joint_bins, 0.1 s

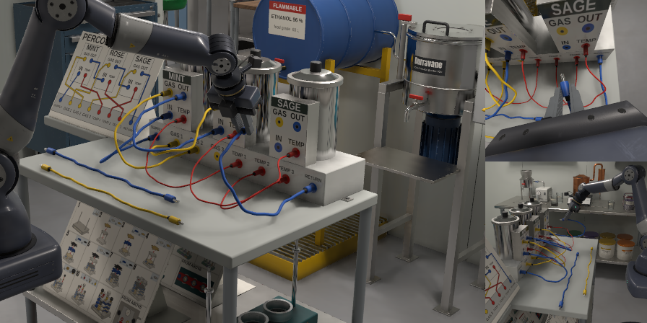R joints 33 30 74 28 57 -59, 576 -230 194, 51 13 -85, 25 -97 0, 15. Torso joints 489. Base. Camera -716 -1407 703, 70 64 -32, 68 -73 2

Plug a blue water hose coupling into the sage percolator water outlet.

128 133 120 122 126 144 1 128 128 128 128
